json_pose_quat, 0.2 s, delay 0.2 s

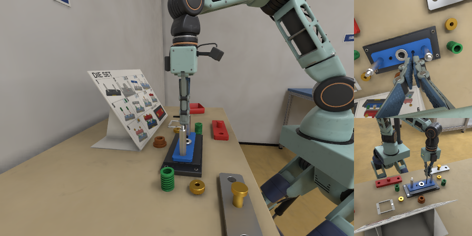R 513 34 135, 1 1 -100, 24 97 1, 4. Base. Camera 565 467 272, -7 -95 -30, -100 7 -1
{"arm": {"position": [0.513, 0.034, 0.135], "rotation": [0.002, 0.121, 0.993, 0.003], "gripper": 0.004}, "base": [0.000, 0.000, 0.000]}

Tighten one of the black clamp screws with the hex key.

{"arm": {"position": [0.513, 0.034, 0.129], "gripper": 0.000}}
